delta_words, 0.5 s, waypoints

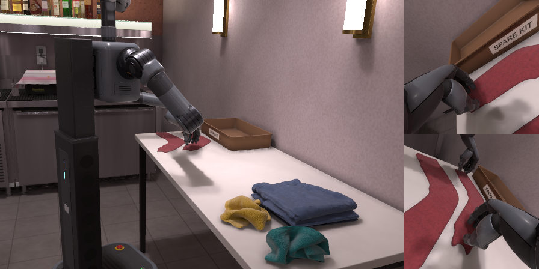R -49 525 1874, 1 100 2, 43 -2 90, 25, tips 17 26 124, 25 68 124, 6 68 125, -14 68 121. L -70 526 2174, 1 100 1, -86 2 -51, 24, tips 17 -27 124, 25 -68 125, 6 -67 125, -14 -67 121. Base. Camera 1367, 1 25 97, 100 -4 0

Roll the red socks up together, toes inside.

R down 24 tipnear 1t500499500i500500500r500500500 L right 5 down 21 away 2 tipaway 0 open 1t500500500i500500500m500499500r500500500
